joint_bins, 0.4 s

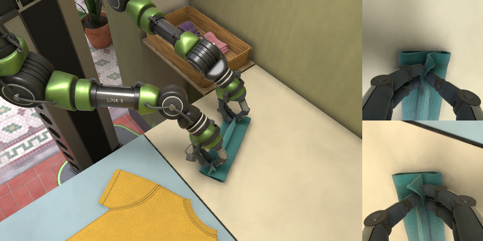R joints -30 0 86 -32 -40 -139, 529 -16 35, 23 3 -97, -97 -9 -23, 0, tips 0 -10 145, 12 7 146, -12 7 146. L joints -12 -10 96 -25 -37 -149, 508 166 36, 24 3 -97, 97 10 24, 1, tips 0 11 146, 12 -6 146, -12 -8 147. Torso joints 746. Base. Camera 683 -412 776, -33 51 -79, 84 54 0

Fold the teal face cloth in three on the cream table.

127 127 129 127 128 129 0 128 128 128 128 128 128 128 128 128 127 127 129 127 128 129 0 128 128 128 128 128 128 128 128 128 128 128 128 128
